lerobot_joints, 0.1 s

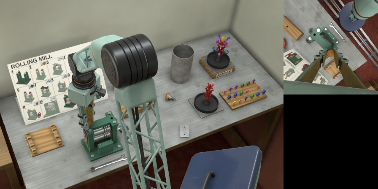R joints 90 18 119 0 43 142, 33 -599 195, 0 0 -100, 79 61 0, 32. Torso joints 33. Base. Camera 411 469 1611, -34 -58 -74, -88 47 4
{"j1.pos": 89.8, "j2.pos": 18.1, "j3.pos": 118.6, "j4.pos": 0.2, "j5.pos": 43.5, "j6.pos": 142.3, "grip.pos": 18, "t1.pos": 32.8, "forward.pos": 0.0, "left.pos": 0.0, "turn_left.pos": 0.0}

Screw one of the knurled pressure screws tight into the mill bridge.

{"j1.pos": 89.8, "j2.pos": 18.0, "j3.pos": 118.5, "j4.pos": 0.2, "j5.pos": 43.5, "j6.pos": 162.8, "grip.pos": 13, "t1.pos": 32.9, "forward.pos": 0.1, "left.pos": -0.1, "turn_left.pos": 0.0}
